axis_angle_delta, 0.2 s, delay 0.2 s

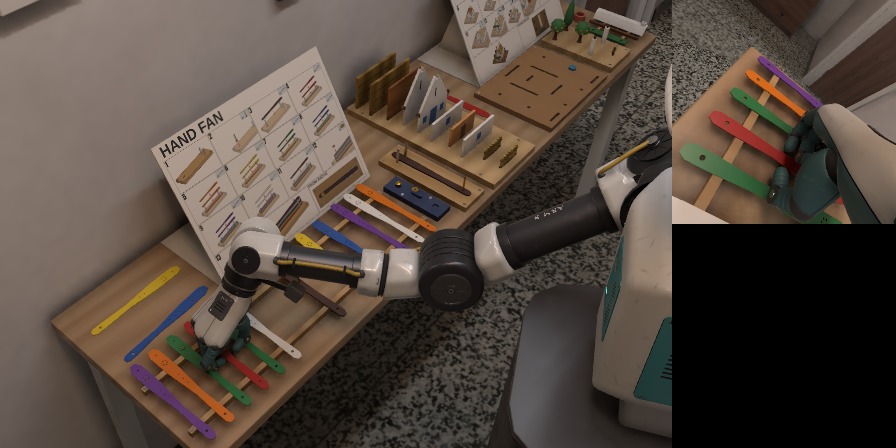R 624 0 789, 0 -1 -100, 41 91 -1, 10, tips 17 29 107, 17 65 108, 6 43 74, -9 40 66, -21 39 59. Base. Camera 234 646 1866, 21 -67 -72, -96 -29 0

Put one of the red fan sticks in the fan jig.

position: 0.0 0.1 -0.1; gripper: 0.2; thumb: 0.0 0.5 0.0; index: 0.1 -0.8 0.0; middle: 0.0 0.0 0.0; ring: 0.0 0.0 0.0; little: 0.0 0.0 0.0
base: 0.0 0.0 0.0
